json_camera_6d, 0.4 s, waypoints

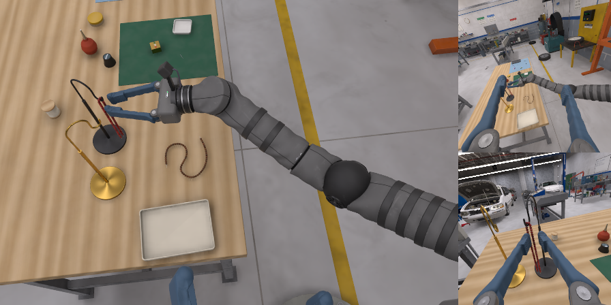R -271 -112 865, -99 5 16, 3 -90 43, 16. L 23 134 343, 2 -74 68, 93 25 25, 124. Camera 1791, -3 -43 -90
{"right": {"position": [-0.271, -0.112, 0.865], "rotation": [-0.163, -0.432, -0.887, 0.028, -0.901, 0.434], "gripper": 0.016}, "left": {"position": [0.023, 0.134, 0.343], "rotation": [0.355, -0.628, -0.693, 0.935, 0.250, 0.252], "gripper": 0.124}}

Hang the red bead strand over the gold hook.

{"right": {"position": [-0.279, -0.112, 0.866], "rotation": [-0.164, -0.432, -0.887, 0.030, -0.901, 0.433], "gripper": 0.016}, "left": {"position": [0.023, 0.134, 0.343], "rotation": [0.355, -0.628, -0.693, 0.935, 0.250, 0.252], "gripper": 0.124}}
